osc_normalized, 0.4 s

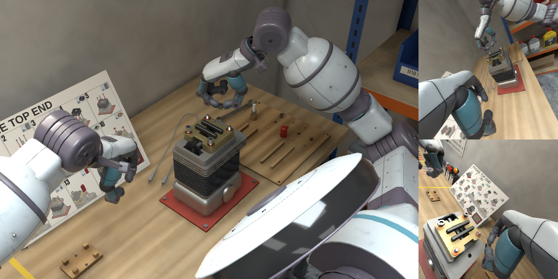R 667 -394 1053, 0 -1 -100, 88 48 0, 1, tips 25 42 133, 27 72 135, 8 55 81. L 617 -43 1047, 1 0 -100, -49 87 0, 12, tips 24 -35 134, 26 -81 136, 9 -54 93. Base. Camera -30 322 1786, 55 -53 -65, -70 -71 -1

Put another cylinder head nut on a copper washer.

[0.009, 0.208, 0.024, 0.009, 0.007, 0.242, 1.00, 0.000, 0.000, 0.000, 0.000, 0.000, 0.000, 0.000, 0.000, 0.000, 0.000, 0.000, 0.000, 0.000, 0.000, 0.000, 0.80, 0.000, 0.000, 0.000, 0.000, 0.000, 0.000, 0.000, 0.000, 0.000, 0.000, 0.000, 0.000]
